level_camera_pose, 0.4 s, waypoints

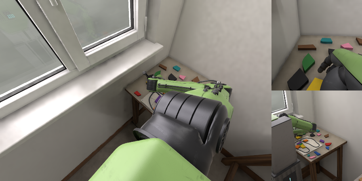R 129 630 522, -25 84 47, 86 -2 50, 57, tips 15 -2 125, 15 96 125, 7 43 74, -10 40 66. Base. Head -49 56. Camera 665, 0 82 57, 100 0 0
R532658380475584547586498550057t500500500i500500500m500500500r500500500 B500500500 E500500

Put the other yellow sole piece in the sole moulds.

R532662380473585545586500551057
